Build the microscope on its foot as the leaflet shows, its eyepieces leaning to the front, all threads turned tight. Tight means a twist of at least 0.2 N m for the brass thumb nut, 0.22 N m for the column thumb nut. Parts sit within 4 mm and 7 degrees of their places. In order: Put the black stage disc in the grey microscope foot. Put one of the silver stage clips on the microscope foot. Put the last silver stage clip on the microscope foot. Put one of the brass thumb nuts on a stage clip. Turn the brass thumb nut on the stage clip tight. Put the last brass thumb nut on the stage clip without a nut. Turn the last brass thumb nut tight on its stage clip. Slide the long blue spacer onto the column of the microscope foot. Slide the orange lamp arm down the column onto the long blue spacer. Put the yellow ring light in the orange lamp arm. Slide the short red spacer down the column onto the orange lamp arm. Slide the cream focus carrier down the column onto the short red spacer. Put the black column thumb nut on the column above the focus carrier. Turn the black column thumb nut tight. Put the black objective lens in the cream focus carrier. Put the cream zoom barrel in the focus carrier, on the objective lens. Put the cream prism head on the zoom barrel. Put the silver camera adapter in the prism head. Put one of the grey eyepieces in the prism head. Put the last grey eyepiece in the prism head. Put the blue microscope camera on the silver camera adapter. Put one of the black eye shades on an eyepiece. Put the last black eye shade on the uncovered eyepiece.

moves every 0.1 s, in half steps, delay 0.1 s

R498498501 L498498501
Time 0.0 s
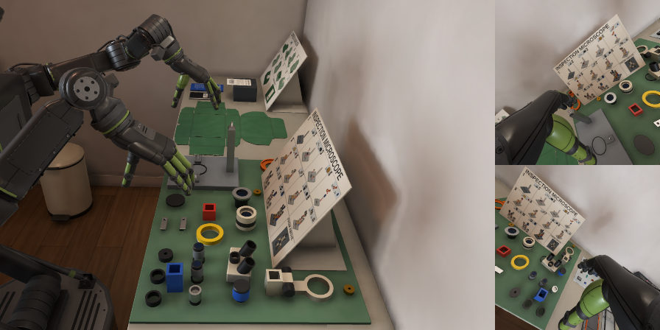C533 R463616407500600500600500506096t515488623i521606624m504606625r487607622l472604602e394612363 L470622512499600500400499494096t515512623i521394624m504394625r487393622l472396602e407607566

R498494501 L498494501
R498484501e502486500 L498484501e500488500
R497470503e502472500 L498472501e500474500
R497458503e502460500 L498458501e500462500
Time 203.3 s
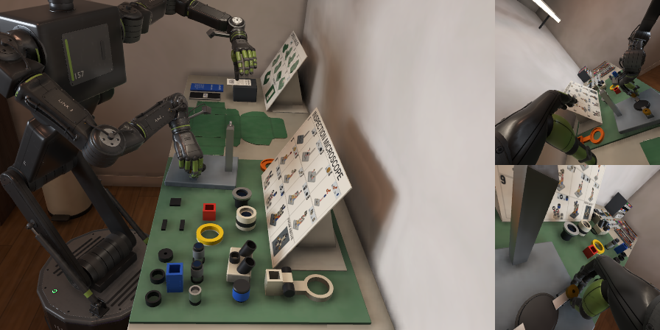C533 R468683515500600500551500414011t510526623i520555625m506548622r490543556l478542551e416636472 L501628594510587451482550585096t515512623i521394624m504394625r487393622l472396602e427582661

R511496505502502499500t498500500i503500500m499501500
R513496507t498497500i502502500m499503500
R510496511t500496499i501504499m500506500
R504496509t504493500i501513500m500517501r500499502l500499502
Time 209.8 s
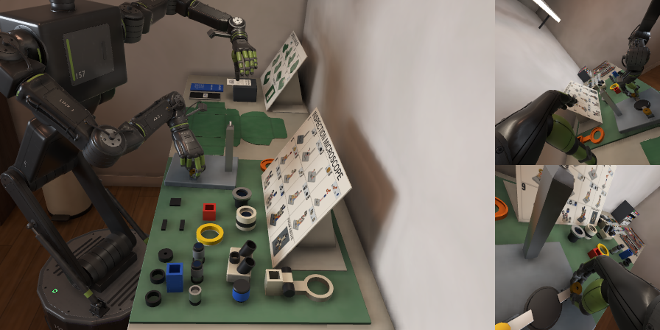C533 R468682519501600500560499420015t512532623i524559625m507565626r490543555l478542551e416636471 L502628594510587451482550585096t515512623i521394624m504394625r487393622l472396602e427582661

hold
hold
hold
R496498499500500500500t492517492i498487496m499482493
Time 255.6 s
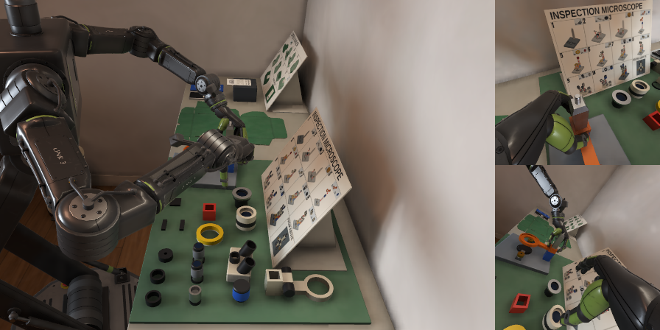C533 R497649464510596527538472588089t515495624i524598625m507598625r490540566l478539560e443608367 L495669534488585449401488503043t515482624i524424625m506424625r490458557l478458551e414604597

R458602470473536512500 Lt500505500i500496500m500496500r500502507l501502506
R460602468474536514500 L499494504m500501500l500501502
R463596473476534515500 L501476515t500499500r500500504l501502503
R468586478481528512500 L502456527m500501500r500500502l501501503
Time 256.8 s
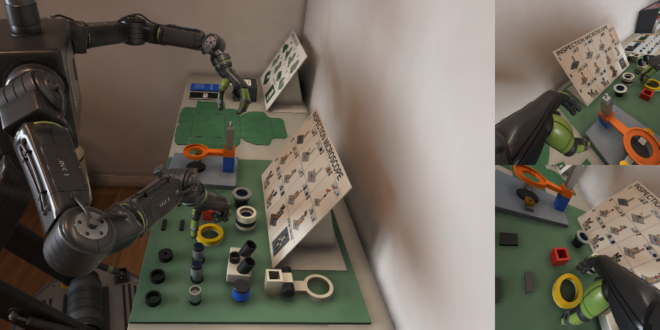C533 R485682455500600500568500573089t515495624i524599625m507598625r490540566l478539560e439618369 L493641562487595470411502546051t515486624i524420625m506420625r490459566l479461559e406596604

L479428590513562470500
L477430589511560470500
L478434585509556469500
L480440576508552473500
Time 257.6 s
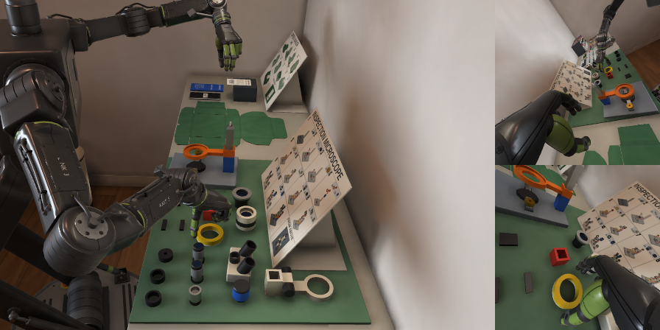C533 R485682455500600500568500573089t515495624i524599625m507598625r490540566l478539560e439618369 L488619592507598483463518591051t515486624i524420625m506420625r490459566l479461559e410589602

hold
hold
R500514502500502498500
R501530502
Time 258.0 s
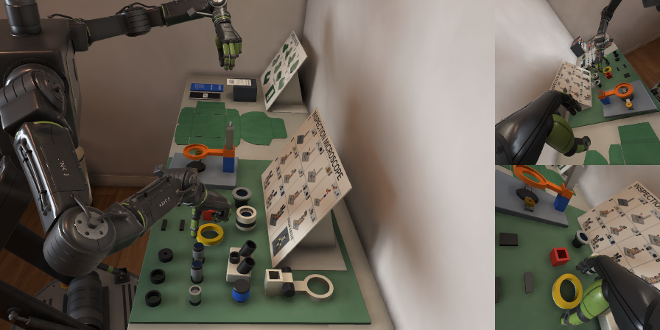C533 R485685456500600500568500573089t515495624i524599625m507598625r490540566l478539560e439619369 L488619592507598483463518591051t515486624i524420625m506420625r490459566l479461559e410589602

R501534502
R500528500
R498514500
R498504500
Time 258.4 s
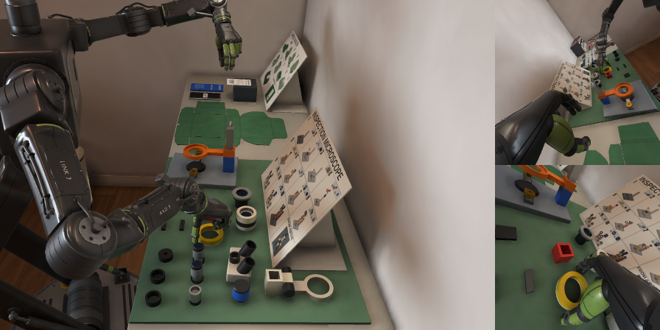C533 R486689456500600500569500573089t515495624i524599625m507598625r490540566l478539560e438622370 L488619592507598483463518591051t515486624i524420625m506420625r490459566l479461559e410589602

hold
Rt500506500i500494500m500494500
Rt500512500i500488500m500488500
Rt500512500i500488500m500488500
Rt500501500i500499500m500499500
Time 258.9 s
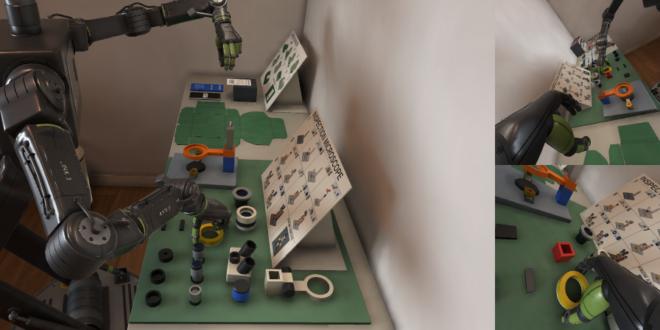C533 R486690456501600500569500573069t515504624i524588625m507589625r490540566l478539560e438622370 L488619592507598483463518591051t515486624i524420625m506420625r490459566l479461559e410589602

Rt500505500i500498500m500498500r500500499l501500499
Rt500513500i499495500m500495499r500500497l501500497
Rt501519499i499490500m499491499
Rr500500497
Rt501518499i500490500m500490499r500500497l501501497
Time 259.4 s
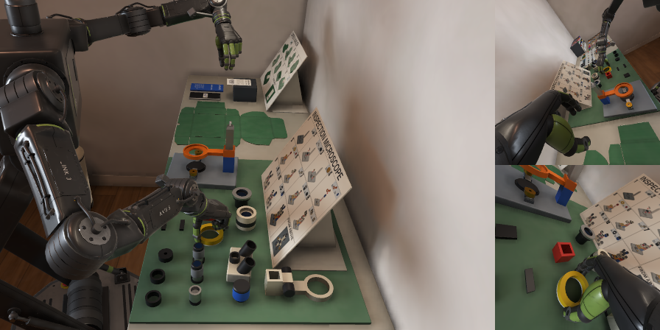C533 R486690456501600500569500573067t515506624i523588625m506588625r490540563l479539557e438622370 L488619592507598483463518591051t515486624i524420625m506420625r490459566l479461559e410589602

hold
Rm500490499r500500497
R498494500r500501497l500500498
R498472500
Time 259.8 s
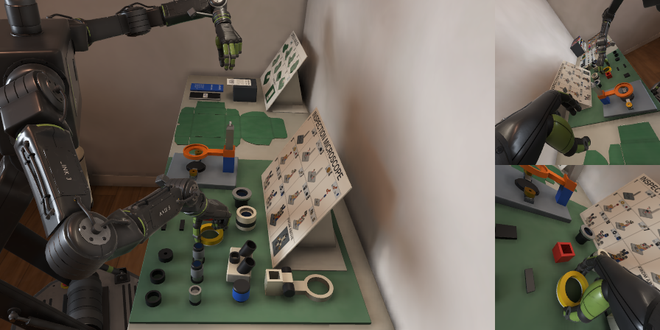C533 R486689456500600500569500573067t515506624i524588625m507588625r490540560l479540554e438622370 L488619592507598483463518591051t515486624i524420625m506420625r490459566l479461559e410589602

R497450503i499490500r500501497l500500498
R495440519 L498498500
R490440543
R481444572r500501499l500501499
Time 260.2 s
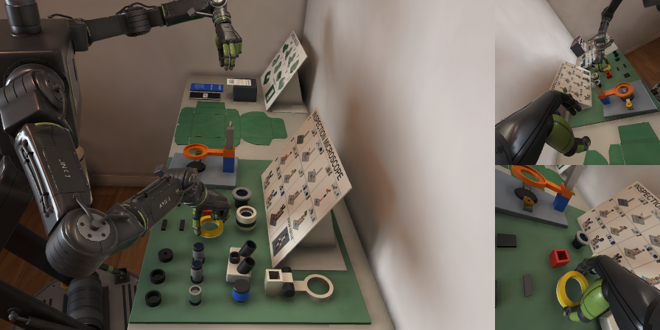C533 R485678460501600500569499573067t515506624i524588625m506588625r490541557l479540552e441621371 L488619592507598483463518591051t515486624i524420625m506420625r490459566l479461559e410589602

R476448593500498500500e548540567
R474448605
R473448609500498500500r499501499l500501499
R471450608500496500500
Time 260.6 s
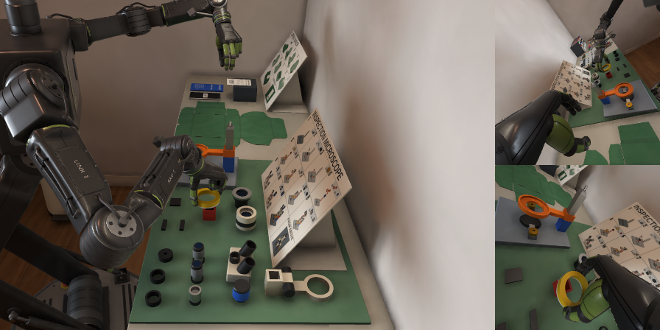C533 R481669479500600500568500573067t515506624i524588625m506588625r490542557l479541551e452630388 L488619592507598483463518591051t515486624i524420625m506420625r490459566l479461559e410589602

R471456608500494500500
R472468613500492500500
R471478614500488500500
R471484616500486500500e526502619
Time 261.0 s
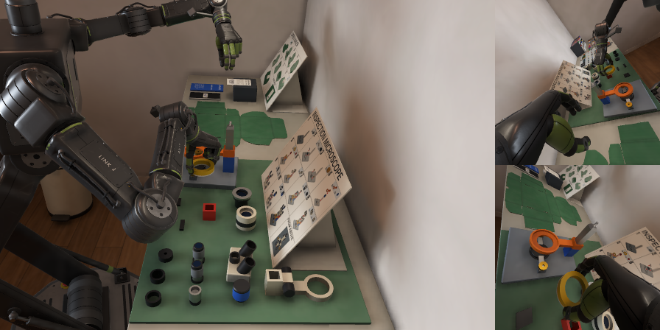C533 R475661503500600500564500577067t515506624i524588625m506588625r490543556l478541551e461636414 L488619592507598483463518591051t515486624i524420625m506420625r490459566l479461559e410589602

R471490614500484500500e518496615
R471498606500486500500e509496605
R474508593500488500500
R484520560502492499500
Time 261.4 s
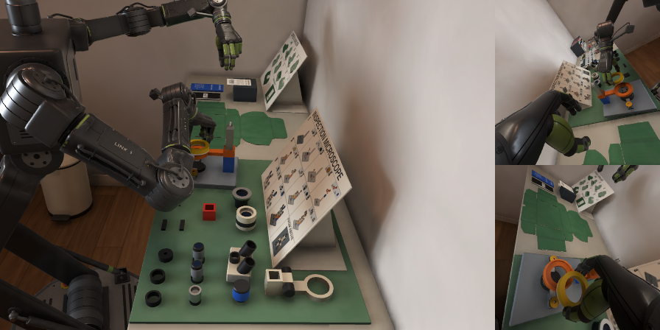C533 R469660528500600499555501583067t515506624i524588625m506588625r490543556l478541551e463635437 L488619592507598483463518591051t515486624i524420625m506420625r490459566l479461559e409589602

R492528527502496499500
R497522503
R499506498
hold
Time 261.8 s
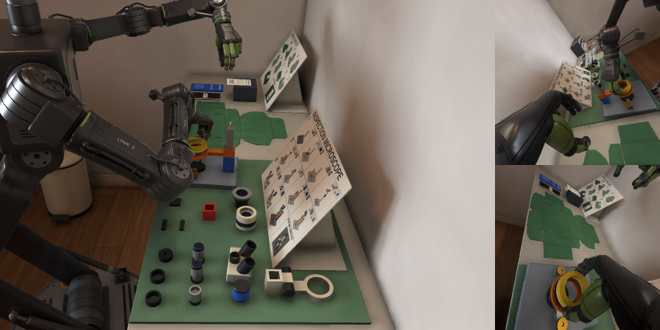C533 R468665534501600499553501585067t515506624i524588625m506588625r490543556l478541551e462636439 L488619592507598483463518591051t515486624i524420625m506420625r490459566l479461559e409589602

hold
hold
R499500498
R499504498501498496500
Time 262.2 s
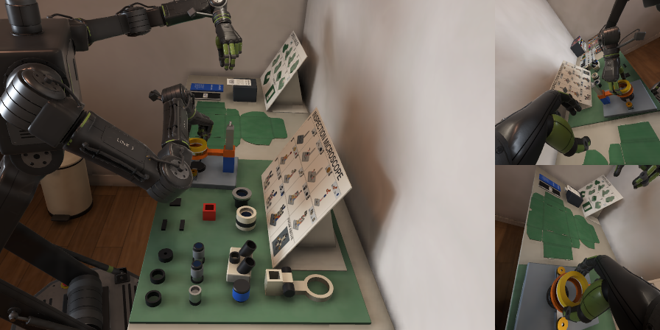C533 R468665534501600499553500585067t515506624i524588625m506588625r490543556l478541551e462636439 L488619592507598483463518591051t515486624i524420625m506420625r490459566l479461559e409589602

R499506498
R499504498501500496500
R499504498
R499506498500500498500t500518499
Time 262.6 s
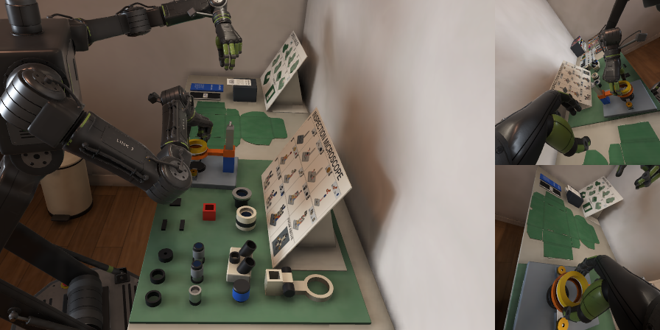C533 R468667534503600500553499585067t515506624i524588625m506588625r490543556l478541551e461637439 L488619592507598483463518591051t515486624i524420625m506420625r490459566l479461559e409589602

R499508498
R499508498
R499506498
R499508498
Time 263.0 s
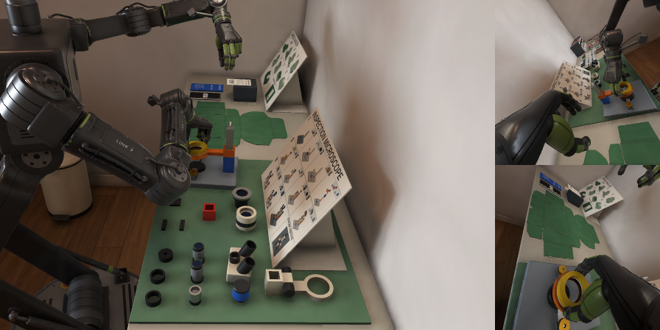C533 R468668534504600500552498585067t515506624i524587625m506587625r490543556l478541551e460638439 L488619592507598483463518591051t515486624i524420625m506420625r490459566l479461559e409589602

R499498498
hold
hold
hold
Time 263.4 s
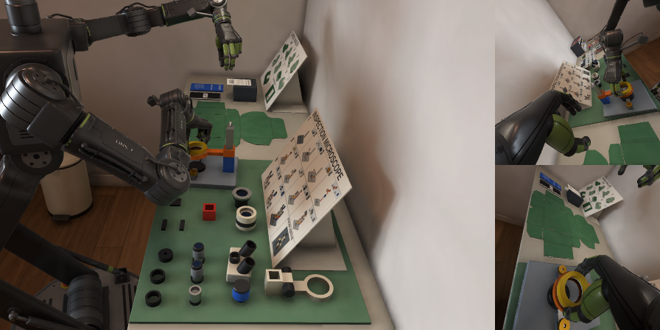C533 R468668534504600500552498585067t515506624i523587625m506587625r490543556l478541551e460638439 L488619592507598483463518591051t515486624i524420625m506420625r490459566l479461559e410589602

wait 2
Rt500511500i500494500m500494500
Rt500502500i500499500m500499500
Rt500498500i500502500m500502500
Rt500497500i500504500m500504500
Rt500493500i500508500m500508500r500499501l500499501
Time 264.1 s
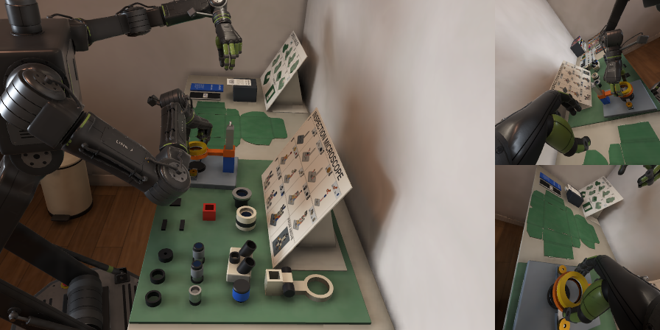C533 R468668534504600500553498585070t515504624i524589625m506589625r490543556l478541551e460638439 L488619592507598483463518591051t515486624i524420625m506420625r490459566l479461559e410589602

Rt500493500i500508500m500507500r501497503
Rt500495500i500505500r500498506l500499504
Rt501499500r500499504
R499488496r500500503l501499506
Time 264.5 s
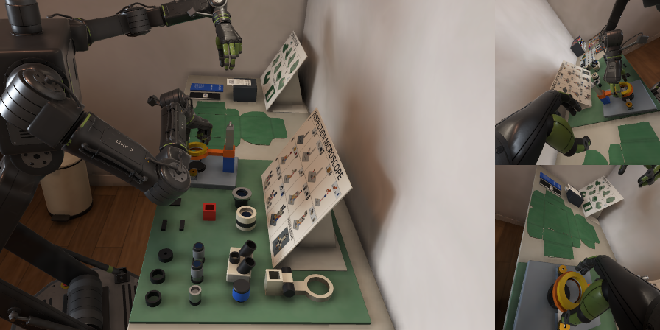C533 R468668534504600499553499585085t515497624i524597625m506596625r490540561l478540554e460638439 L488619592507598483463518591051t515486624i524420625m506420625r490459566l479461559e409589602

R499464494500498500500r500500502
R505448479501494502500t500509500i500491500m500490500r500500505l501499504
R514452448506482510500t500512500i500488500m500488500
R524468413507472516500t500512500i500489500m500488500
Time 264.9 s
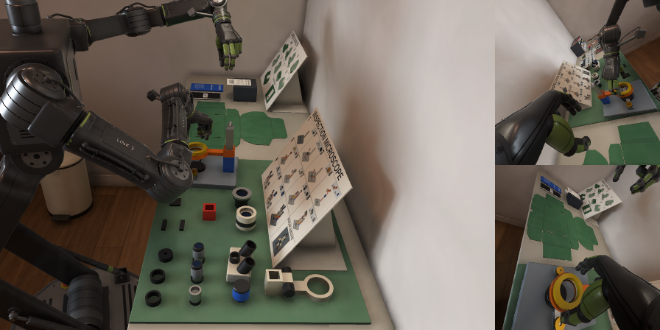C533 R469660529501600501547499588070t515504625i524589626m506589625r490540565l479539559e463635433 L488619592507598483463518591051t515486624i524420625m506420625r490459566l479461559e409589602

R534480389508466520500t500502500i500501500m500499500l500500501
R537490377507464522500t500505500i500498500m500497500r500500499l501500500
R538496373505464522500i500496500m500496500r500500501l500500501
R535506377503466521500t500504500i500496500r500500501
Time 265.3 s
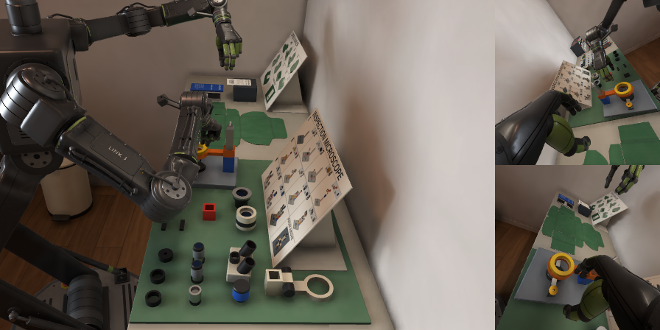C533 R476657504486599504523500597058t515511624i524585626m506583625r490540566l479539559e463629407 L488619592507598483463518591051t515486624i524420625m506420625r490459566l479461559e409589602

R535528383501468521500t500503500i500496500r500500501
R531550394502470519500t500505500m500498500r500500499l500500499
R525570411500474516500t500501500m500499500r500500499l500500499
R518574432499480512500t500504500i500498500m500497500
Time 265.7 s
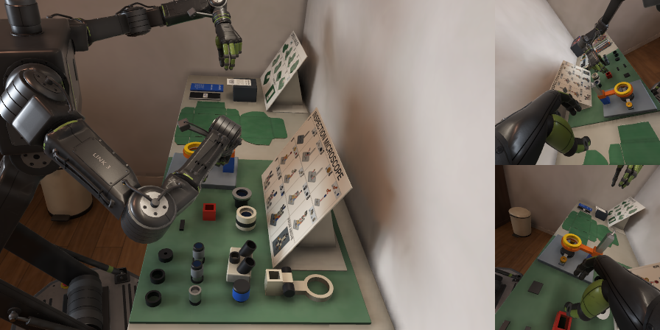C533 R482667482472596501502500600051t515515624i524581626m506580625r490540566l478539559e458628394 L488619592507598483463518591051t515486624i524420625m506420625r490459566l479461559e409589602

R509564461501488506500t500498500i500499500m500501500
R502544482500494502500m500501500
R499520494
Rt500499500
